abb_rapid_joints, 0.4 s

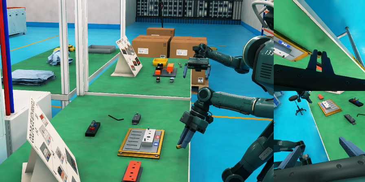R joints -17 65 30 121 -64 75 -49, 365 -287 192, 29 77 -57, 94 -35 0, 110. L joints 62 57 -70 104 -132 78 -110, 540 317 59, 45 17 -87, -38 93 -1, 13. Torso joints 354. Base. Camera 806 1636 626, -6 -96 -26, -100 6 2
T_ROB_R: MoveAbsJ [-16.8,64.7,30.0,120.9,-64.1,74.7,-49.2], vmax, fine, tool0;
T_ROB_R: g_MoveTo 110.0;
T_ROB_L: MoveAbsJ [62.2,56.6,-70.2,103.7,-132.2,78.0,-110.3], vmax, fine, tool0;
T_ROB_L: g_MoveTo 13.2;
Set_torso [354.0];
Set_base [0.0,0.0,0.0];

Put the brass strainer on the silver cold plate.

T_ROB_L: MoveAbsJ [67.5,53.7,-64.0,92.5,-113.5,95.7,-100.2], vmax, fine, tool0;
T_ROB_L: g_MoveTo 9.8;
